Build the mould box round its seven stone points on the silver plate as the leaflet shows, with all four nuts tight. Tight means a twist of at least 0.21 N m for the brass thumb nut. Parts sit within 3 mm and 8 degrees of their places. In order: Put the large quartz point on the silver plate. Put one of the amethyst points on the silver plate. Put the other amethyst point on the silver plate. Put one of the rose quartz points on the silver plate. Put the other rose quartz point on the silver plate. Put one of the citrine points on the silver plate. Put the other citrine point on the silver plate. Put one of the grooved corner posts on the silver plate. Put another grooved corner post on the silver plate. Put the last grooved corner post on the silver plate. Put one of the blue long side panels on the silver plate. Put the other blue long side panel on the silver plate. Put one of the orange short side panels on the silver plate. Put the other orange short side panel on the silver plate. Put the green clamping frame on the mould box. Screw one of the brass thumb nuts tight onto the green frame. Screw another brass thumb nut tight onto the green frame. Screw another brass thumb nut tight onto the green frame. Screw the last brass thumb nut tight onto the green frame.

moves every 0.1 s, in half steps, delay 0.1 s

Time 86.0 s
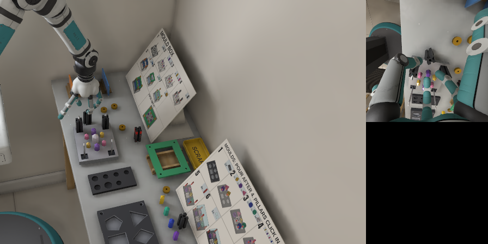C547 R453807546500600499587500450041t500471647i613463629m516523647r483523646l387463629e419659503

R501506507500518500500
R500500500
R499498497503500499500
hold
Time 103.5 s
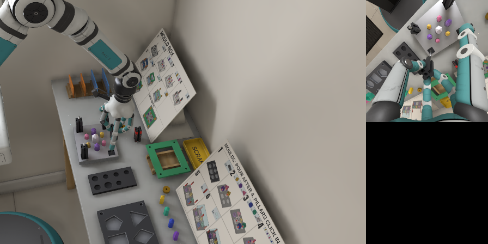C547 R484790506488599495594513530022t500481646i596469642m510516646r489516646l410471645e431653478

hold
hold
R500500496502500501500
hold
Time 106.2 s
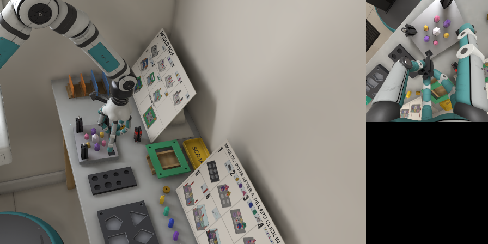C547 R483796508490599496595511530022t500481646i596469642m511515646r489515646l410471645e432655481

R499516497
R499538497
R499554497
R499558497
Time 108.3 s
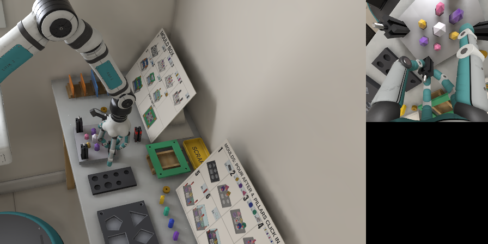C547 R483817508490599496595511530026t500479646i596469642m511517646r488517646l410471645e443667486

Rm503503500
Rt500498500i507498495m502503500r498502500l490497495
R499496497t500499501i509497493m501502501r499502501l487496492
R499478497i509497493m501501501l484495489
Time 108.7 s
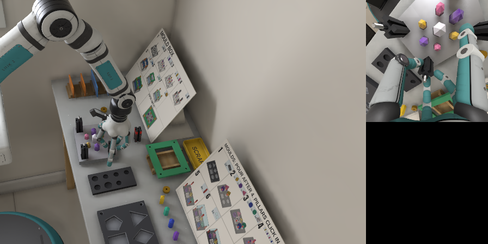C547 R483817508490599496595511530035t500474646i597468642m514520646r485520645l409470644e443667486

R498460499i510497492l487496490
R496454498i509497493l489496491
R499460497
R499476497l496499496
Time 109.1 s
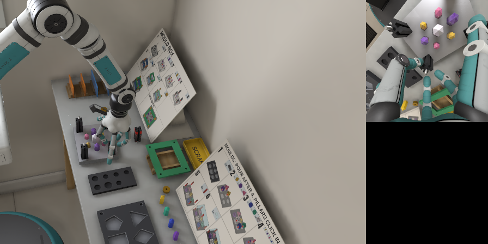C547 R483810508490599496595511530037t500474647i609465633m515521647r485521646l392465633e440663484

R499492497
Ri501500499
hold
R499498502t500502500m499498500r500499500
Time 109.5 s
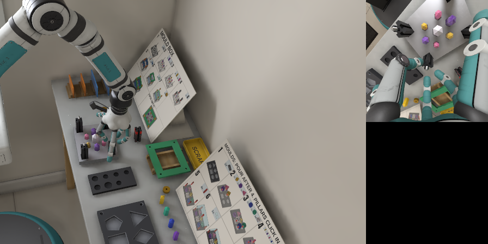C547 R483807508490599496595511530037t500474647i612464630m515521647r485521646l388464629e438661484

R491496520t500505500m497496500r502497500
R483492543501498498500t500505500m497496500
R475490566502498496500t500505500m497496500r503497500
R469488586t500501499m499499499r500499500
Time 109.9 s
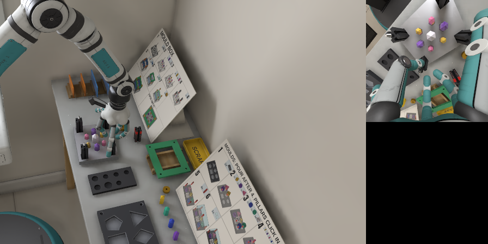C547 R480806517491600496595510531028t500479647i613463629m513517647r487519646l388464629e436661488

R465486597502498496500t500505498i498500502m497496498r502497499l500500501
R463486601t500501500i500499500m500499500r500499500l499500500
R463488601504498497500i499500500m500499500
R464494599504498497500t500504498i499501501m498497498r503496498l503501503
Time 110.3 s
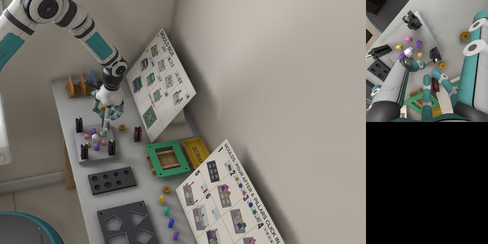C547 R474804536493600496595508532023t500481646i612463629m511515646r487517646l387464629e431661495

R464498599502498496500t500499500i501500499m500501500r501499500l501500500
R465502602502498496500
R463506601504498497500t500497502
R464508599504498497500m501501501r500501501l496498496
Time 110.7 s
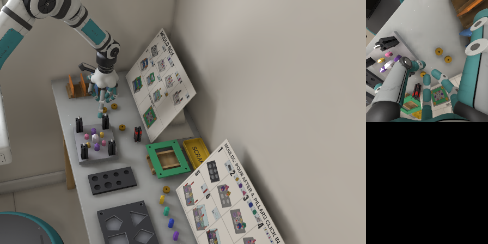C547 R467804559496600497594505533023t500481646i613463629m511515646r488516646l390465632e426666506

R464510599505498496500l496499496
R464512599
R466512595502498496500
R469512586502498496500l498499498
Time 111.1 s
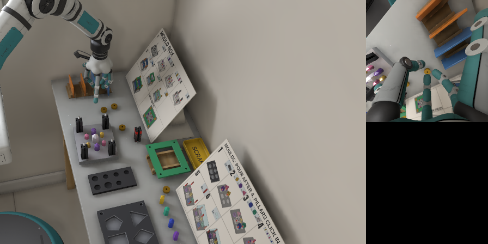C547 R459807581498600498594502534024t500480647i613463629m512516647r488517647l390465632e421674517

R476508564l498499498
R483504543503500499500
R490502522l496499496
hold
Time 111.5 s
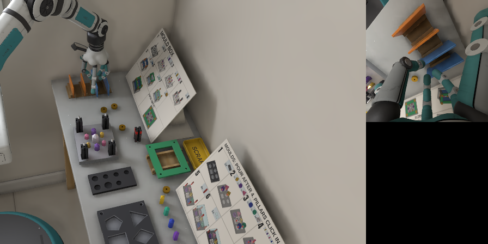C547 R455809595500600499594501535024t500480647i613463629m512516647r488517647l390464632e418682524

hold
hold
hold
R498520495501498498500
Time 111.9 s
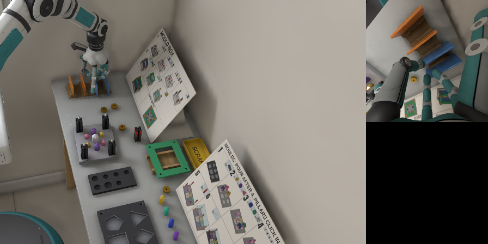C547 R455810595500600499594501535024t500480647i613463629m512516647r488517647l389464631e418683524

R497540494
R497546496
R499538497
R499522497
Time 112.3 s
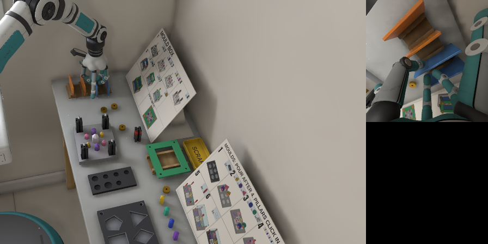C547 R454818595500600499593500536024t500480647i613463629m512516647r488517647l389464631e419687526

hold
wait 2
Rt500502500m499499500r501498500l498499498
Rt500505500m497496500r503496500
Rt500505500r503496500
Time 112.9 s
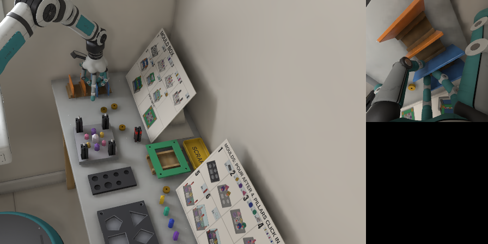C547 R454820595500600500593500536023t500481647i613463629m512516647r489516647l389464631e419689527

R499498497t500505500m497496500r503496500
Rt500505500m497496500r503495500
Rt500505500m497496500r503495500
Rt500506500m497496500r503495500
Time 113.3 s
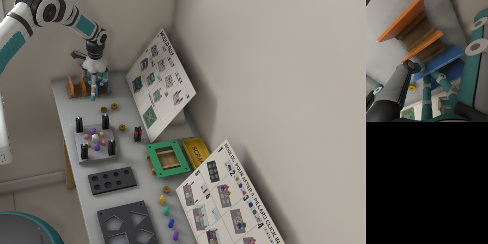C547 R454820595500600500593500536013t500487647i613463629m509512647r492512647l389464631e419689527

Rt500506500m497495500r504495500
Rt500503499m496495499r503496500
Rt500504497m497497497r503496497
Rt500511493i496501504m494492494r507491493l501500501
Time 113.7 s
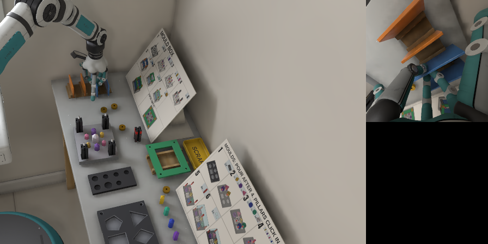C547 R454820595500600500593500536005t500491648i613463629m507509648r493509649l389464631e419689527

Rt500517489i494502505m491488490r510488489l504501503
Rt500519488i494502505m490487490r511487489l507502506
Ri494502505l507502506
Ri494502505r510487490l506502505
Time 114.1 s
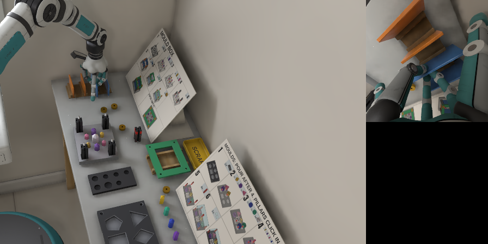C547 R454820595500600500593500536003t500492647i608465634m506508647r494507647l392465634e419689527

Rt500517489i494502505m490487490l505502504
R499494497i494502504l504501503
R499476497i494502504l503501502
R501454494
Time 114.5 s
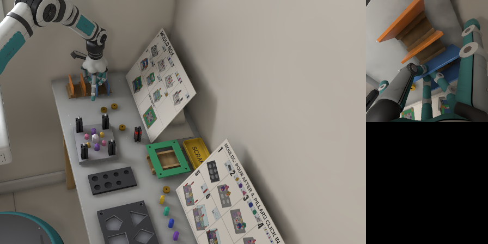C547 R454820595500600500593500536003t500492646i601467639m506508647r494508647l398467639e419689527

R507440474i494502504
R514438449l502501501
R522444426500502500500
R527450412l503501502
